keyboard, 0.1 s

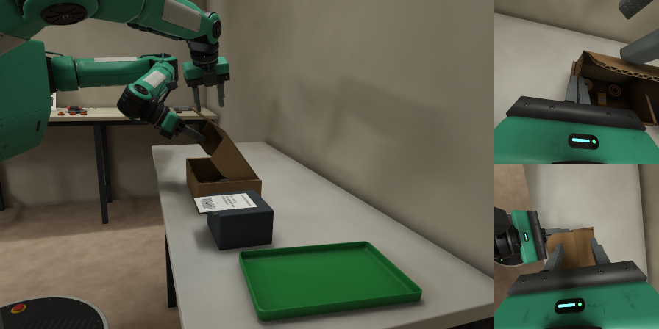R -100 93 925, 4 90 44, 94 -18 29, 54. L -129 196 956, 82 51 26, 31 -1 -95, 2. Base. Camera 1156, 1 27 96, 100 -3 0

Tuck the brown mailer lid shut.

R> a2 f10 s1 L> x2
